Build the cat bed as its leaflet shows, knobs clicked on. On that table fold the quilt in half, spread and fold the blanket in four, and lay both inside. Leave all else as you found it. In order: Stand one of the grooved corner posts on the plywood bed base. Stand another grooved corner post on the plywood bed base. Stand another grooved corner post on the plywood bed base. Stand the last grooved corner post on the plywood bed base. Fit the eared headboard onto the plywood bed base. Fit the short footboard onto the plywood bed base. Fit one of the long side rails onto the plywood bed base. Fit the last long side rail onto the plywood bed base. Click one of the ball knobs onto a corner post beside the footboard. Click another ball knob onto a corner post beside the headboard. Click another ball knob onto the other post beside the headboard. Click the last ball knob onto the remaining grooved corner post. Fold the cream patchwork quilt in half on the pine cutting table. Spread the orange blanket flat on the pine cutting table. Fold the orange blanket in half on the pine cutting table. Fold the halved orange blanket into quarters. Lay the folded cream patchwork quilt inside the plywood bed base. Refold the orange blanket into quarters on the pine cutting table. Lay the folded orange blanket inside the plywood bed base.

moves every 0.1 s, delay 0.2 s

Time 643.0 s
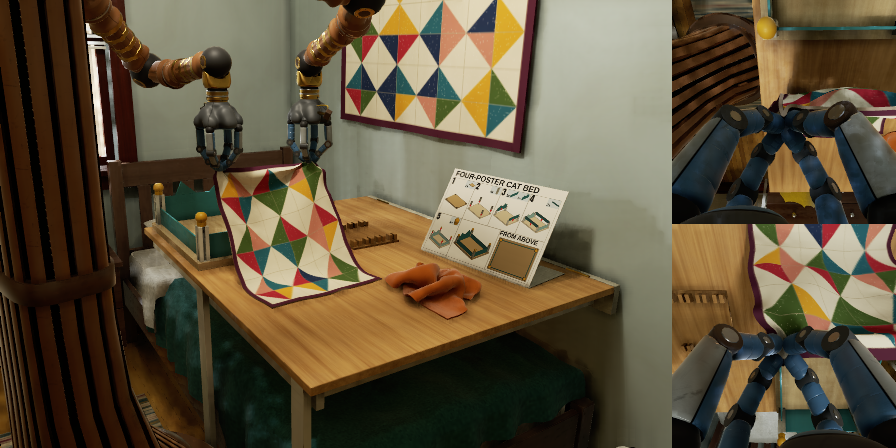C517 R482577686500600500403500523009t500485675i513499674m500514674r486499674e514466595 L421577648500600500523500597005t500514675i510499673m500490673r494502670e350515723

R497492508 L493492513
R497491508 L493491515
R498491508 L494492515
R498492506 L495494512
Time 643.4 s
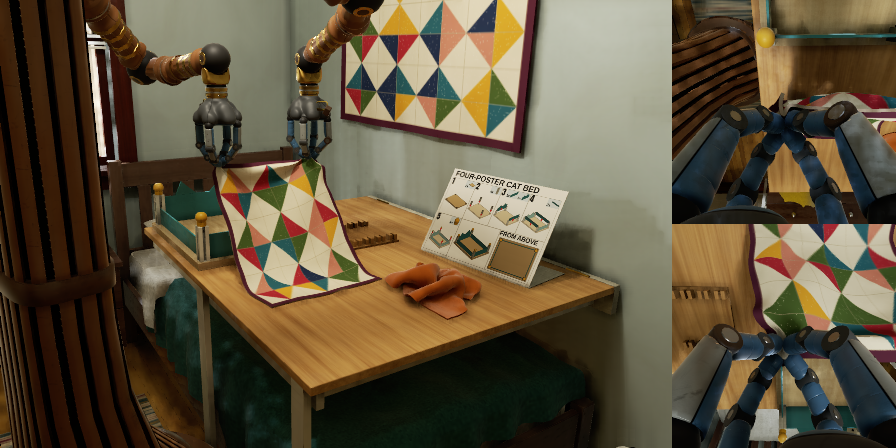C517 R481574689500600500403500523009t500485675i513499674m500514674r486499674e513465598 L419573654500600500523500597005t500514675i510499673m500490673r494502670e345512727

R498495504 L496495508
hold
R500499499
L500501498
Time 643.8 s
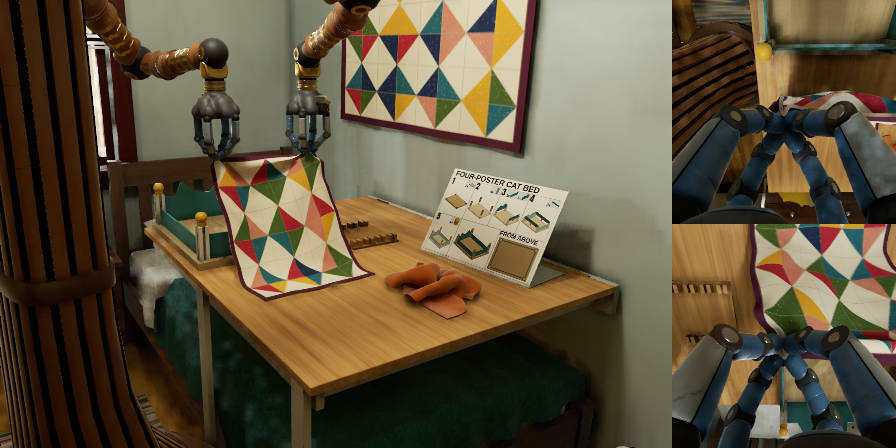C517 R481571692500600500403500523009t500485675i513499674m500514674r486499674e513464599 L418571659500600500523500597005t500514675i510499673m500490673r494502670e341509728

hold
R500501498
hold
hold
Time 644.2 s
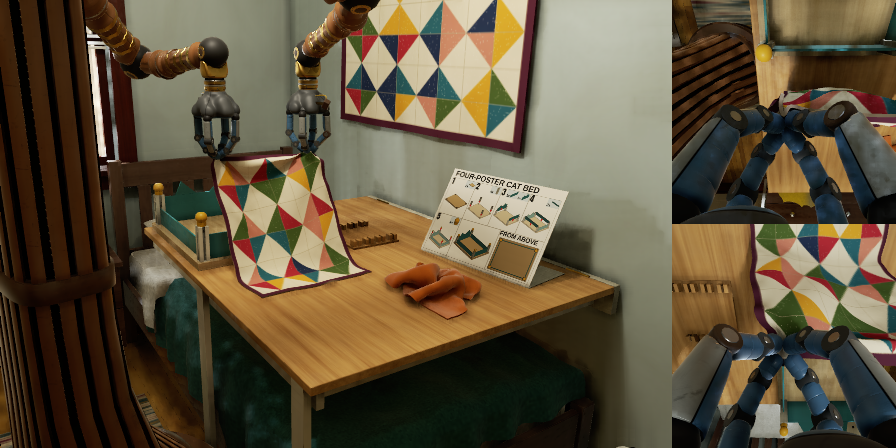C517 R481570692500600500403500523009t500485675i513499674m500514674r486499674e513464599 L418570659500600500523500597005t500514675i510499673m500490673r494502670e341509728

hold
hold
hold
hold
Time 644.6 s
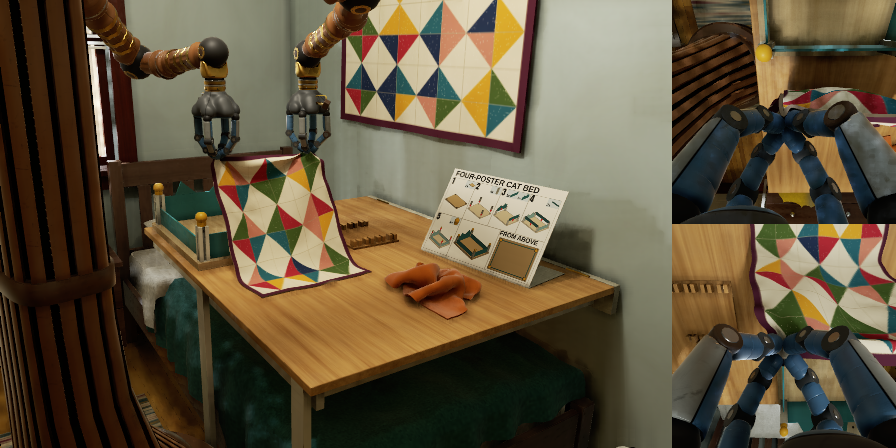C517 R481571692500600500403500523009t500485675i513499674m500514674r486499674e513464599 L418570659500600500523500597005t500514675i510499673m500490673r494502670e341509728

hold
hold
hold
hold
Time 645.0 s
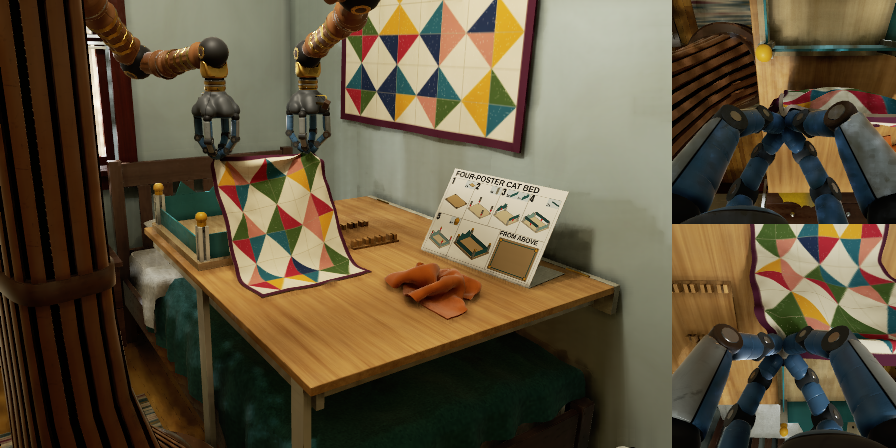C517 R481571692500600500403500523009t500485675i513499674m500514674r486499674e513464599 L418570659500600500523500597005t500514675i510499673m500490673r494502670e341509728

hold
hold
hold
hold
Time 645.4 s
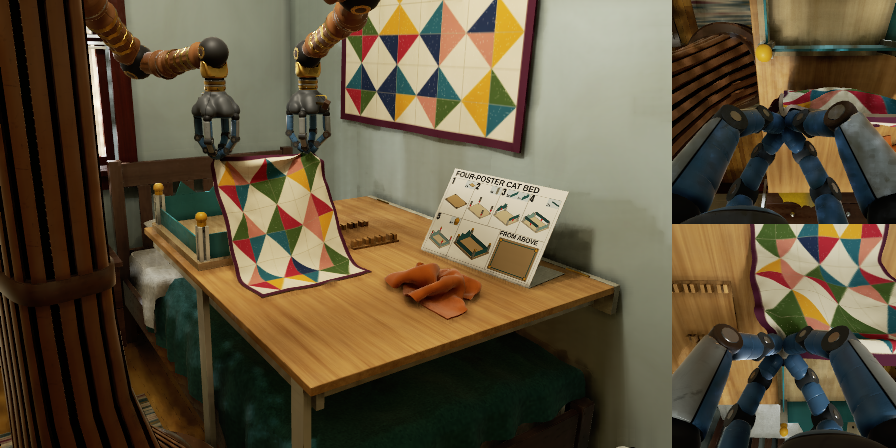C517 R481571692500600500403500523009t500485675i513499674m500514674r486499674e513464599 L418570659500600500523500597005t500514675i510499673m500490673r494502670e341509728

hold
hold
R501505499 L500505499
R501510499 L501509499
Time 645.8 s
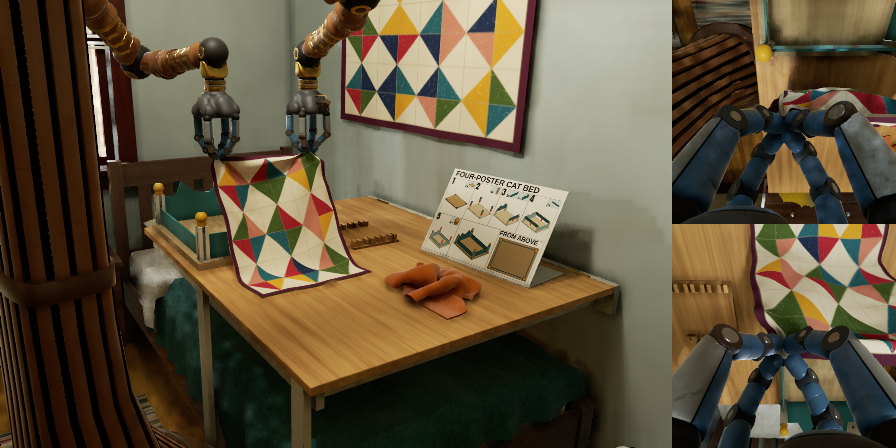C517 R481571692500600500403500523009t500485675i513499674m500514674r486499674e513464599 L418570659500600500523500597005t500514675i510499673m500490673r494502670e341509728

R502515500501500500500e497506504 L503515499501500500500
R503519501502500500500 L505520499502500501500
R503523502 L505524499
R503526501502500501500 L506526498501500500500
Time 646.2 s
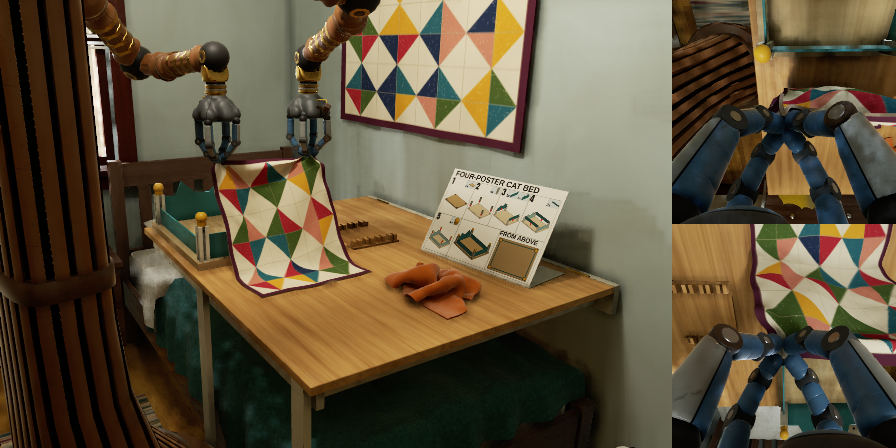C517 R482576692500600500403500523009t500485675i513499674m500514674r486499674e512467600 L419575659500600501523499597005t500514675i510499673m500490673r494502670e343511727

R503527502 L506527498501500500500
R504527502502500500500e494516504 L506527498502500501500
R503527502502500500500e494514504 L505527499
R503527502502500501500e494515503 L505527499502500500500
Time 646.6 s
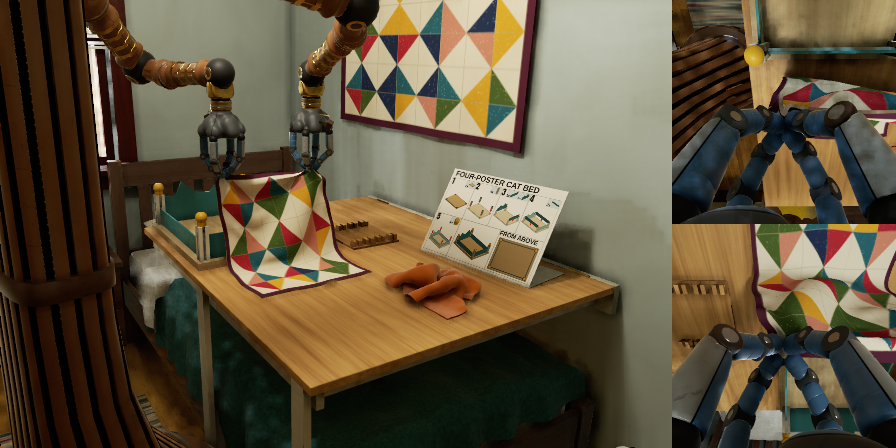C517 R483587694498600502403498523009t500485675i513499674m500514674r486499674e510476600 L422587659498600503523498597005t500514675i510499673m500490673r494502670e345514725

R503527501502500501500 L506527499
R505526501502500500500 L507527498502500500500
R506526498503500501500 L508527496502500501500
R508525495504500502500 L509525493503500502500
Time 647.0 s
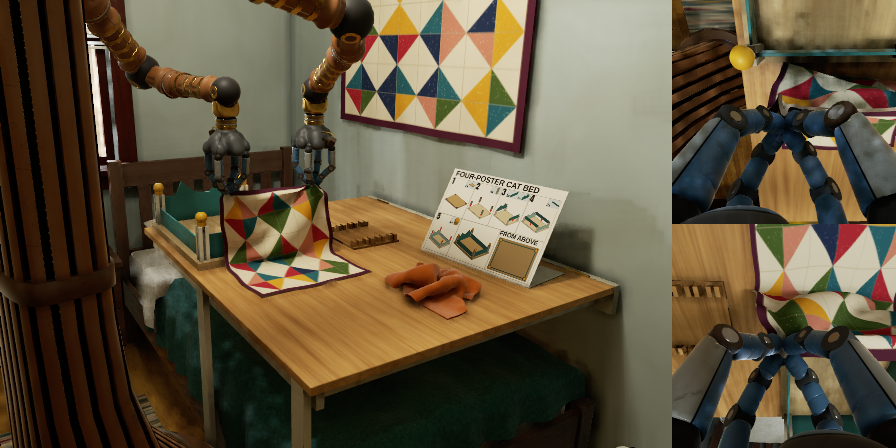C517 R485599695497600504403496523009t500485675i513499674m500514674r486499674e507483601 L424599659497600505523496597005t500514675i510499673m500490673r494502670e349518721

R511523490505500503500e504515484 L511523489505500503500
R512522486506500503500e507512478 L513522486506500503500
R514521485507500503500 L515521484506500503500
R514520484507500504500m500475483 L515520484506500503500
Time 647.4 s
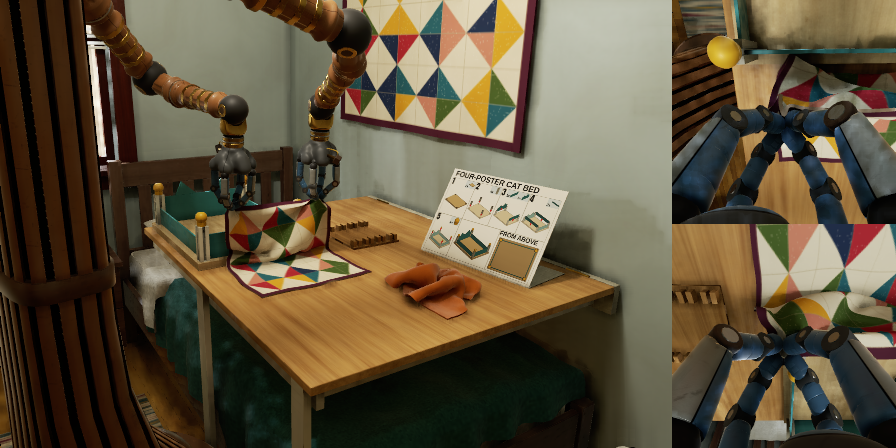C517 R489610693494599510403491522009t500485675i513499674m500514674r486499674e508491594 L429610656493599511524491597005t500514675i510499673m500490673r494502670e359523715

R514520484507500504500 L513520484507500503500
R513520485507500504500 L513520486507500503500
R513520485506500504500 L514521485506500503500
R513520485506500503500e500516478 L513520486506500503500
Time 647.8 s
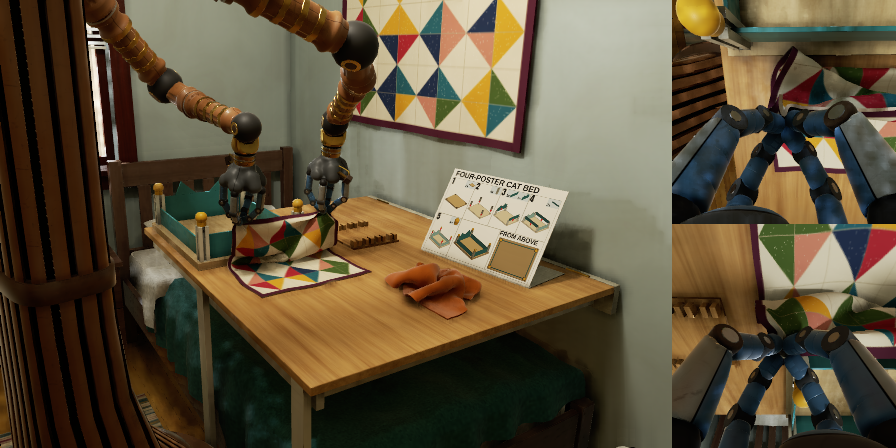C517 R495619686488597520404484521009t500485675i513499674m500514674r485499674e510499581 L435619649487597520524483596005t500514675i510499673m500490673r494502670e373528704

R513520485506500503500e499516478 L513520485506500503500
R513520484506500504500e497518477 L513520484506500503500
R513519483507501504500e496519476 L512519483506501503500
R513518483507501504500 L513518483506501503500
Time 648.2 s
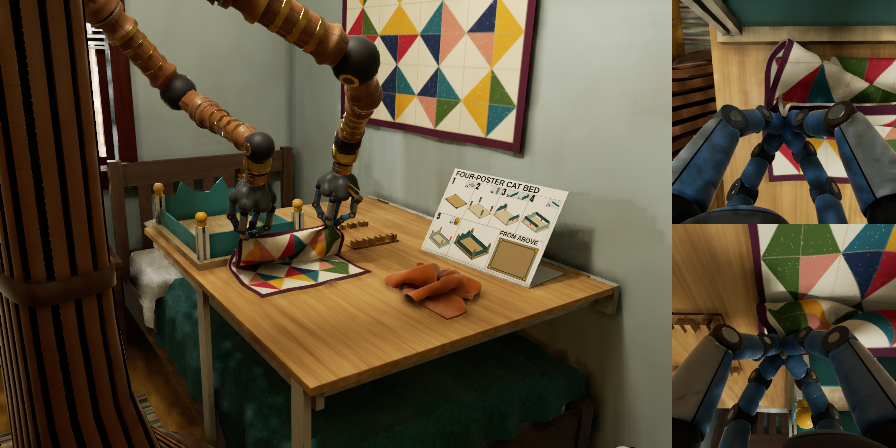C517 R501628680482594529405476519009t500485675i513499674m500514674r485499674e510507570 L441628643481594529525476594005t500514675i510499673m500490673r495502670e386532691

R513519483506500504500 L513519483506500503500
R512519483506500504500 L512519483506500503500
R512518483507500504500 L512519483506500503500
R512519483507500503500 L513518483506501503500
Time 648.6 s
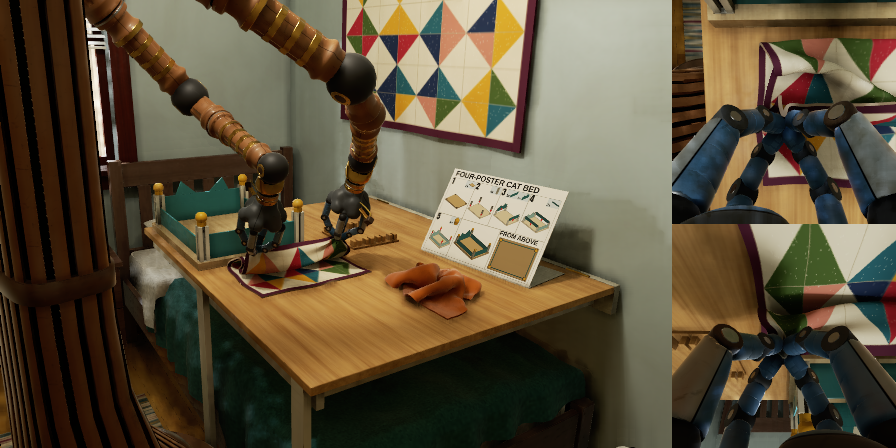C517 R506635674477590537406469517009t500485675i513499674m500514674r485499674e507514562 L446635637476590537527469591005t500514675i510499673m500490673r495502670e395533678

R511517484506501503500 L512517485506501502500
R509514486505501503500 L509514487505500502500
R506511490503500502500 L506511490503500501500
R504508494502500501500e496504502 L504507494502501500500
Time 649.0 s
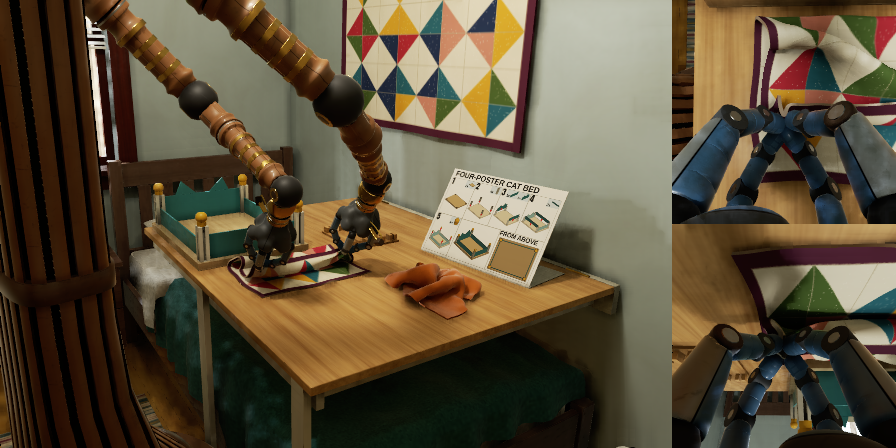C517 R512643666472584547409462513009t500485675i513499673m500514674r485499674e499526553 L453644629471583547529461587005t500514675i510499673m500490673r495502670e407533654

R501504498 L502504497
hold
hold
hold
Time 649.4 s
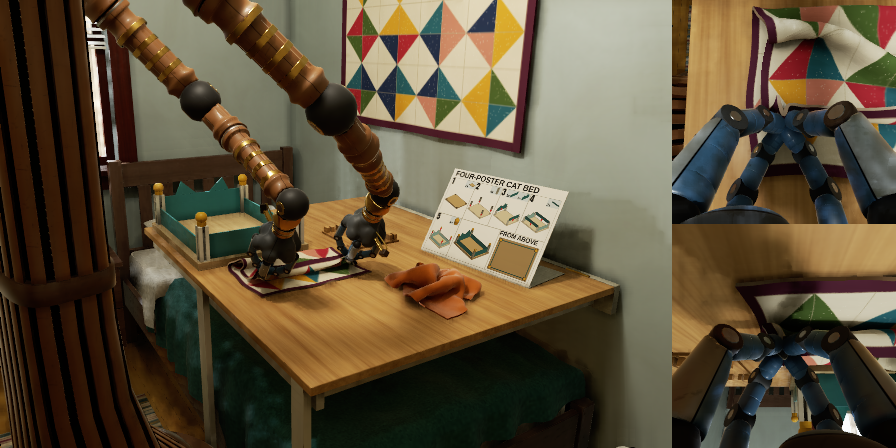C517 R514646663470582549409460512009t500485675i513499673m500514674r485499674e497528553 L455646626470582549530459586005t500514675i510499673m500490673r495502670e408533648

R499500499
hold
R499499500 L498500500
R498499501 L498500501
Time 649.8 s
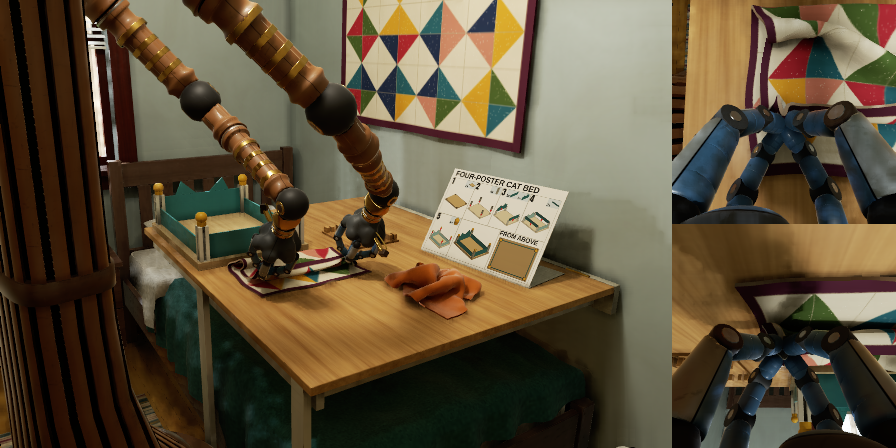C517 R514646663470582549409460512009t500485675i512499673m500514674r485499674e497528553 L455646627470582549530459586005t500514675i510499673m500490673r495502670e408533648

hold
hold
hold
R499500500
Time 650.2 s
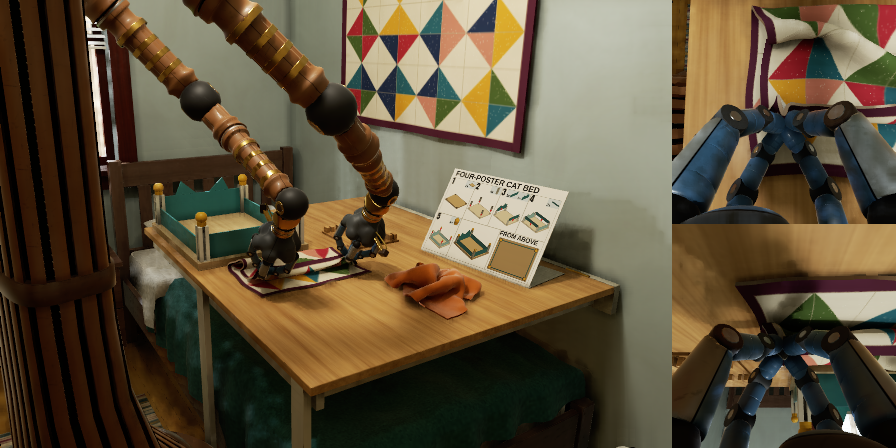C517 R514646663470582549409460512009t500485675i513499673m500514674r485499674e497528553 L454646627470582549530459586005t500514675i510499673m500490673r495502670e408533648

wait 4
R500499497502500501500 L499500497
R501498494503500502500 L500499493501499501500
R502498490505500503500 L502498489502499502500
R503497487507500504500 L503497486503500502500
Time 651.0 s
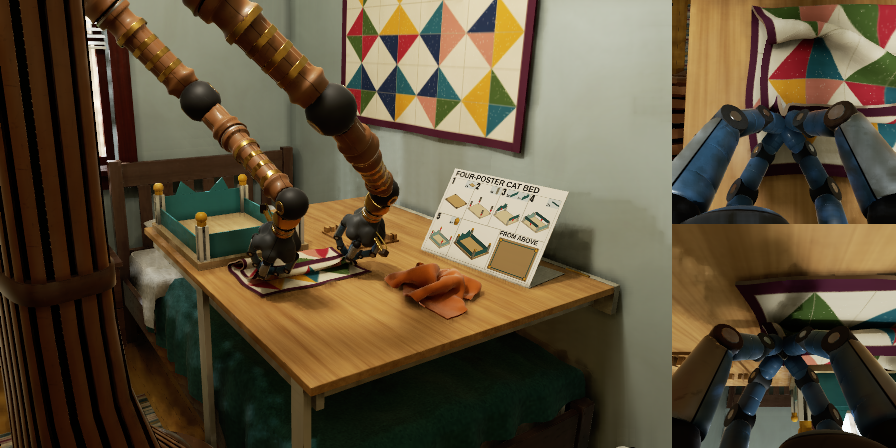C517 R514646663469581550410459512009t500485675i513499673m500514674r485499674e496529551 L454646626470582549530459586005t500514675i510499673m500490673r495502670e409533646

R504498485507500505500 L504496485503500501500
R504498486507500505500 L503497486503500501500
R503497488507500505500 L502497487503500502500
R503497488507500505500 L502497487503500502500
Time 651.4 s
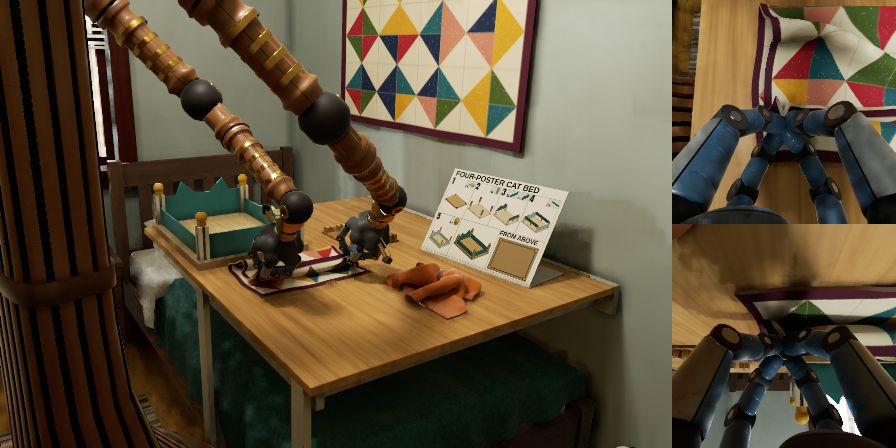C517 R516644657465573558412452507009t500485675i512499673m500514675r485499674e492533546 L456644620467579553531456585005t500514675i510499673m500490673r495502670e412531635

R502498490506500504500 L502498489
R501499493504500502500 L501498492501500500500
R500499497502500501500 L500499496
hold
